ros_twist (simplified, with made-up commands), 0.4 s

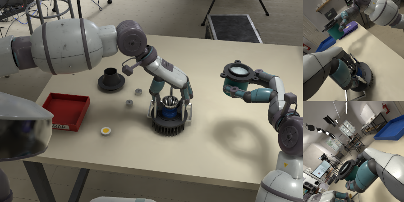R 684 -424 185, 56 80 -21, 82 -58 0, 57, tips 26 18 153, 29 96 154, 5 96 154. L 702 -238 72, 0 0 -100, -1 100 0, 39, tips 21 -27 153, 30 -90 155, 6 -84 154. Base. Camera -39 -234 746, 75 5 -66, 7 -100 0

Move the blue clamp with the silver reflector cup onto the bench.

right_twist: {linear: {x: 0.000, y: 0.000, z: 0.000}, angular: {x: 0.00, y: 0.00, z: 0.00}}
right_gripper: {position: 0.043}
right_thumb: {thumb_x: 0.000, thumb_y: 0.000, thumb_z: 0.000}
right_index: {index_x: 0.000, index_y: 0.000, index_z: 0.000}
right_middle: {middle_x: 0.000, middle_y: 0.000, middle_z: 0.000}
left_twist: {linear: {x: 0.000, y: 0.000, z: 0.026}, angular: {x: 0.00, y: 0.00, z: 0.00}}
left_gripper: {position: 0.024}
left_thumb: {thumb_x: 0.000, thumb_y: 0.000, thumb_z: 0.000}
left_index: {index_x: 0.000, index_y: 0.000, index_z: 0.000}
left_middle: {middle_x: 0.000, middle_y: 0.000, middle_z: 0.000}
cmd_vel: {linear: {x: 0.000, y: 0.000}, angular: {z: 0.000}}
